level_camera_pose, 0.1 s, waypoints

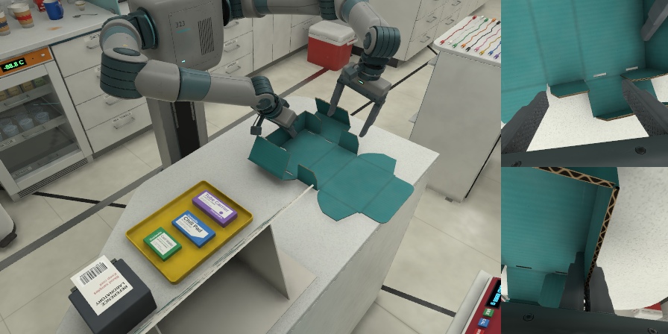R 119 697 935, 41 82 40, -72 2 69, 3. L 277 616 879, -15 98 10, -70 -18 69, 106. Base. Camera 718, -1 67 74, 100 2 0
R530674484541582540428502569003 L569654470485598510430482569106 B500500500

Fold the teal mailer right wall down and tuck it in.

R530677484540582541428500569000 L571666468486599510430483569106
